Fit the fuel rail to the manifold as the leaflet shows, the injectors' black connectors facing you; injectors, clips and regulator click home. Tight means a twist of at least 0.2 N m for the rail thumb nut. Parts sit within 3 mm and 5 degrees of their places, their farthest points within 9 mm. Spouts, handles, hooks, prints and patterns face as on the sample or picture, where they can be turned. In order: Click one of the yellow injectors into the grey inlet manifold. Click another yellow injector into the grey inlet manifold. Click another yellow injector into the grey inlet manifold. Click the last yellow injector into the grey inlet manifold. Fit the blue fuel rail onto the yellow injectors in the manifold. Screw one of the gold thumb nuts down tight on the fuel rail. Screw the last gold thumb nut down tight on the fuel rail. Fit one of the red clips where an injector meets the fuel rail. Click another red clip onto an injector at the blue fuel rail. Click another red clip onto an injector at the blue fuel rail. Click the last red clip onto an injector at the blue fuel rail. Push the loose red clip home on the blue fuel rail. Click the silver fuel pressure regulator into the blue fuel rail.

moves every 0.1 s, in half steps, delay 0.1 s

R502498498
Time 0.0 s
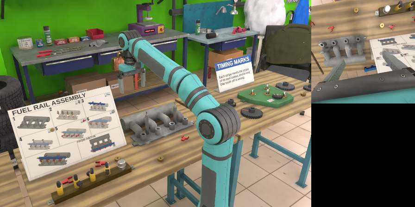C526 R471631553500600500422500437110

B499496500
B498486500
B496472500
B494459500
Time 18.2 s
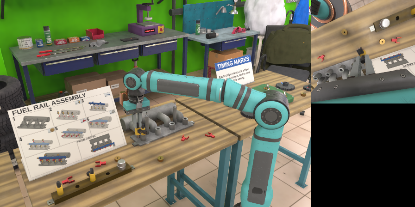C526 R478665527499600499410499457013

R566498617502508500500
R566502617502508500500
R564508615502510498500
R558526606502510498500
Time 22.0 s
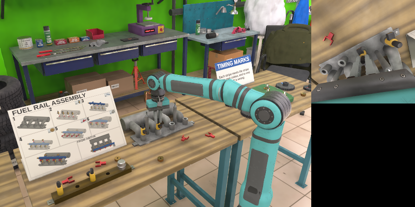C526 R500684566500600500406500466013

R502490498498500500525
hold
hold
hold
hold
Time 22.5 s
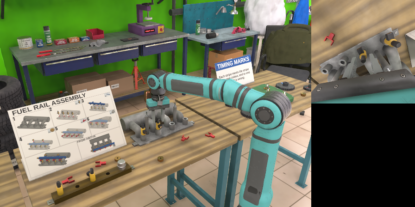C526 R501683566500600499406499466038

hold
R498476494500502500500
R495454484500506500500
R482440457500512500500
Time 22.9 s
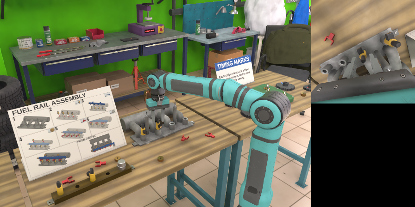C526 R500683566500600499406499467038

R471442429500516500500
R460456406500518500500
R454470394500518500500
R450484388500518500500
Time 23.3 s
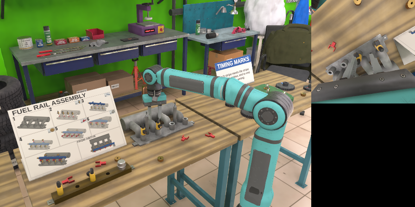C526 R495673556500600499403500475038

R448490386500518500500
R444494386500518500500
R442496388498520500500
R436496389498520502500
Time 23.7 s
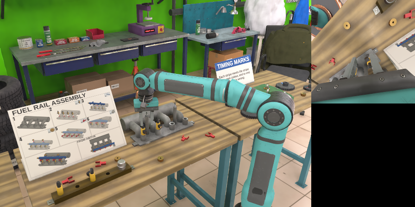C526 R486671535500600500401500487038

R434494393498518502500
R430494395498518502500
R426496397498518500500
R422496401498518500500
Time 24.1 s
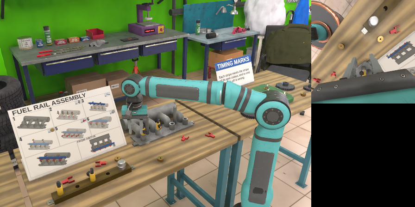C526 R474670516500600500400500498038

R418496405500518500500
R413496409500518500500
R411496413498520502500
R409496416498520502500
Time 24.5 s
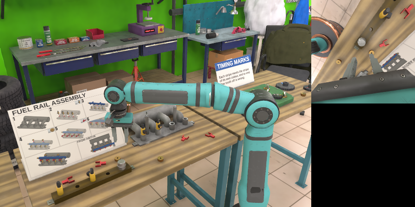C526 R458669498500600501401500510038

R409498418498518502500
R409504418498518500500
R415510425498518500500
R436520441500514500500
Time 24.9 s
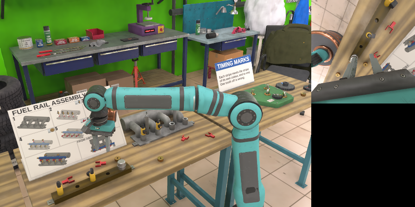C526 R441670483500600500402500522038

R459526462500510502500
R483518481500506502500
hold
hold
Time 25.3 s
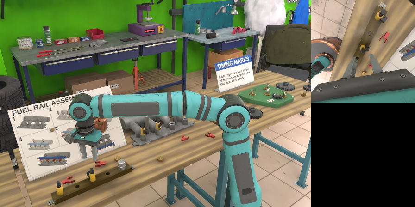C526 R432674475500600500404500529038

R502498500
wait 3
R504496500
hold
hold
R504520500
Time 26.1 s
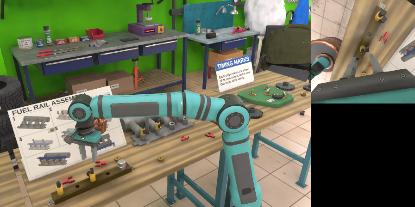C526 R431674475500600500405500530038

R506544500
R506564500
R506564500
R504556498
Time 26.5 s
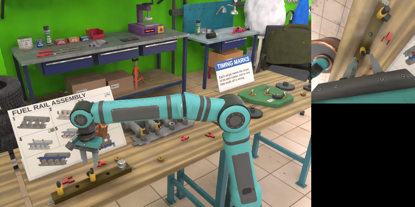C526 R432682475500600500405500530038

R504544498
R502524498
hold
R502498500
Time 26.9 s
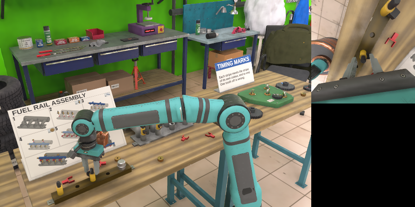C526 R432690475500600500405500530038

R502498500500500500462
hold
hold
R504496500
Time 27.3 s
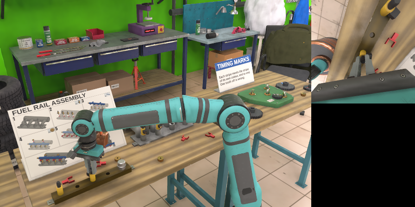C526 R432690475500600500405500530013

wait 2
R502472500500498500500
R504446502500494500500
R514424511500480500500
R531422521500464500500
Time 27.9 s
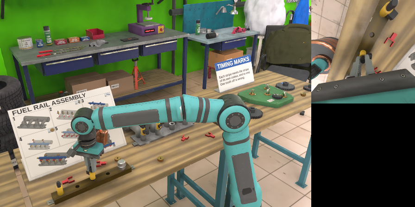C526 R432686475500600500404500528013

R558432546500444500500
R585444567500430500500
R607462586500424502500
R616476595500420500500
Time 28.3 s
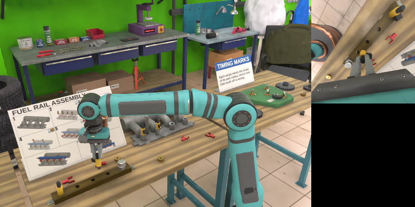C526 R441674482500600500400500498013

R618486599500420500500
R616488601502420500500
R614488602502420500500
R612488606502418500500
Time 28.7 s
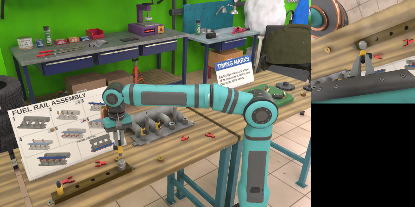C526 R461671500500600499414500450013

R608488610502418500500
R606488614502418500500
R602488616502420500500
R598488618500420500500
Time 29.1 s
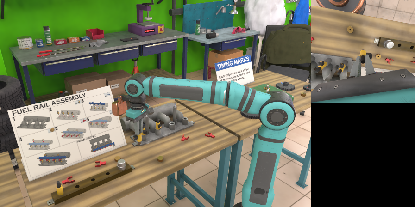C526 R481670520500600500450499413013

R593490622500418500500
R589488626502418500500
R583488631502420500500
R579488633502420498500
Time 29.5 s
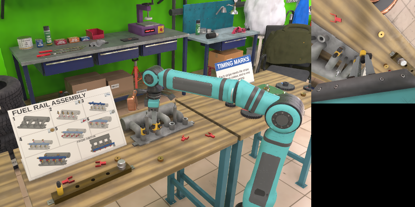C526 R498668542499600499499499400013

R577494633502418498500
R575502631502418498500
R568518617502422500500
R554534596502430500500
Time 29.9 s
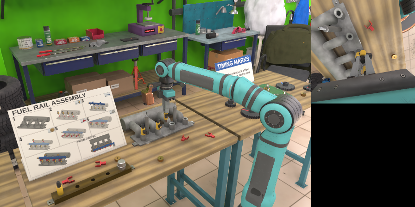C526 R512667565499600499549499413013

R536548563502446500500
R519552535502462498500
R508536512502480498500
hold
